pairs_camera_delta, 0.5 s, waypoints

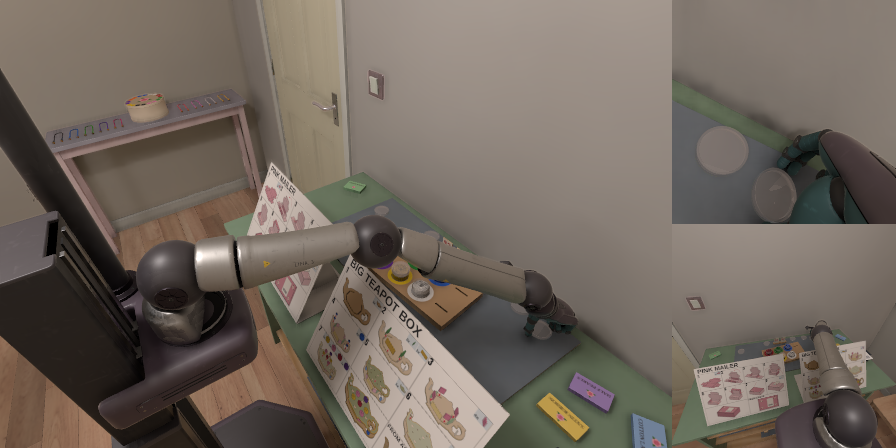R 514 260 893, 6 78 62, 95 -24 21, 58, tips 15 11 125, 24 83 125, 6 84 125, -10 40 66, -21 39 59. Base. Camera 816, -7 -78 -62

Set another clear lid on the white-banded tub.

position x=+0 y=+1 z=+1 grip=-15 thumb thumb_x=+0 thumb_y=+5 thumb_z=+0 index index_x=+0 index_y=-5 index_z=+0 middle middle_x=+0 middle_y=-8 middle_z=+0 ring ring_x=+0 ring_y=+0 ring_z=+0 little little_x=+1 little_y=+0 little_z=-1 | base forward=+0 left=+0 turn_left=+0.0
